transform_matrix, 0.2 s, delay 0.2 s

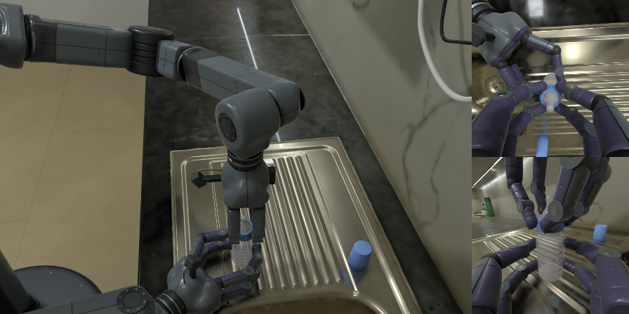R 627 363 39, 9 99 -9, 100 -9 0, 42, tips 22 -30 175, 22 31 175, -22 31 175, -22 -31 175. L 629 367 106, 1 0 -100, -65 76 0, 14, tips 23 17 175, 22 -16 174, -22 -15 174, -22 17 175. Camera 945 -70 785, -45 58 -68, 79 61 0
right matrix: 0.008 0.996 0.087 0.627 0.089 -0.087 0.992 0.363 0.996 0.000 -0.089 0.039; gripper: 0.042; thumb: 0.022 -0.030 0.175; index: 0.022 0.031 0.175; middle: -0.022 0.031 0.175; ring: -0.022 -0.031 0.175
left matrix: -0.756 -0.654 0.006 0.629 -0.654 0.756 -0.001 0.367 -0.003 -0.005 -1.000 0.106; gripper: 0.014; thumb: 0.023 0.017 0.175; index: 0.022 -0.016 0.174; middle: -0.022 -0.015 0.174; ring: -0.022 0.017 0.175

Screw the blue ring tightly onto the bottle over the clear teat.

right matrix: 0.007 0.996 0.086 0.627 0.089 -0.086 0.992 0.363 0.996 0.001 -0.089 0.037; gripper: 0.027; thumb: 0.022 0.000 0.163; index: 0.022 -0.013 0.155; middle: -0.022 -0.013 0.155; ring: -0.022 0.013 0.155
left matrix: -0.995 0.097 -0.003 0.630 0.097 0.995 0.001 0.367 0.003 0.001 -1.000 0.103; gripper: 0.000; thumb: 0.021 0.015 0.174; index: 0.023 -0.013 0.173; middle: -0.021 -0.014 0.174; ring: -0.021 0.012 0.172
